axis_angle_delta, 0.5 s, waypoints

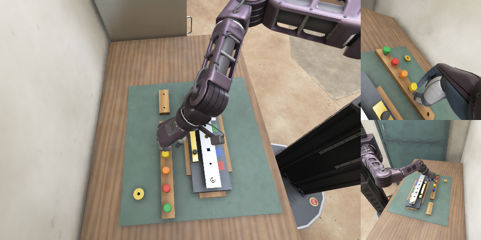R 507 -333 97, -1 0 -100, 96 -26 -1, 6, tips 13 26 103, 14 52 104, 5 37 62, -8 34 55, -18 33 50. Base. Camera 574 -166 599, -24 -40 -89, -82 56 -3

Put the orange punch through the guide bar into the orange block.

position: 5.0 3.2 -2.5; rotation: -0.02 -0.89 -0.46 0.3; gripper: 1.6; thumb: 0.0 -0.6 0.1; index: -0.1 0.8 0.2; middle: 0.0 0.0 0.0; ring: 0.0 0.0 0.1; little: 0.0 0.0 0.0
base: 0.0 0.0 0.0
